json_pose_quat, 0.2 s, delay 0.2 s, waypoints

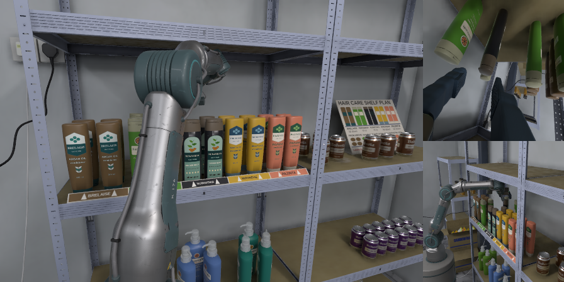R 596 -99 1268, 46 68 -57, -83 56 0, 53. Base. Camera -294 -22 1333, 93 -28 -22, -29 -96 1
{"arm": {"position": [0.596, -0.099, 1.268], "rotation": [0.408, -0.417, 0.783, 0.217], "gripper": 0.053}, "base": [0.000, 0.000, 0.000]}

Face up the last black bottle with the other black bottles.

{"arm": {"position": [0.610, -0.078, 1.239], "rotation": [0.369, -0.425, 0.803, 0.196]}}
